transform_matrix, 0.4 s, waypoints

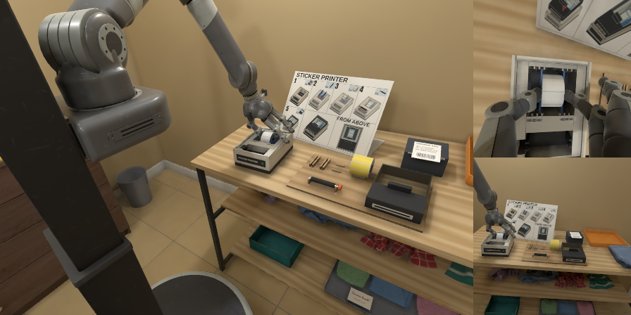R 632 11 94, 33 -8 -94, 15 -98 14, 35, tips 0 -29 175, 30 94 176, 0 29 177, -30 96 176. Base. Camera -122 -580 572, 59 62 -52, 67 -73 -11
matrix: 0.932 0.154 0.327 0.632 0.189 -0.979 -0.080 0.011 0.308 0.137 -0.942 0.094; gripper: 0.035; thumb: 0.000 -0.029 0.175; index: 0.030 0.094 0.176; middle: 0.000 0.029 0.177; ring: -0.030 0.096 0.176
base: 0.000 0.000 0.000

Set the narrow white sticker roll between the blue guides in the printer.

matrix: 0.932 0.154 0.327 0.632 0.190 -0.979 -0.081 0.011 0.308 0.137 -0.941 0.098; thumb: 0.000 -0.031 0.175; middle: 0.000 0.030 0.177
